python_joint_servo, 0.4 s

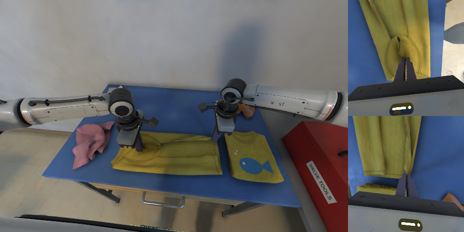R joints 83 31 -100 91 -96 77 -29, 482 -140 809, 0 0 -100, 100 0 0, 5. L joints 73 45 -89 113 74 -84 -22, 400 177 811, 0 0 -100, -100 0 0, 5. Torso joints 350. Base. Head 6 49. Camera 148 8 1317, 66 7 -75, 10 -99 0
right.servo_j([1.455, 0.540, -1.750, 1.584, -1.677, 1.339, -0.502])
right.gripper.move(0.005)
left.servo_j([1.268, 0.787, -1.560, 1.971, 1.291, -1.470, -0.378])
left.gripper.move(0.005)
torso.move(0.350)
base.move(0.000, 0.000, 0.000)
head.move(0.101, 0.850)

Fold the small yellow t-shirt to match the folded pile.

right.servo_j([1.453, 0.550, -1.753, 1.610, -1.685, 1.337, -0.485])
right.gripper.move(0.006)
left.servo_j([1.255, 0.805, -1.565, 2.020, 1.275, -1.469, -0.346])
left.gripper.move(0.006)
head.move(0.099, 0.850)
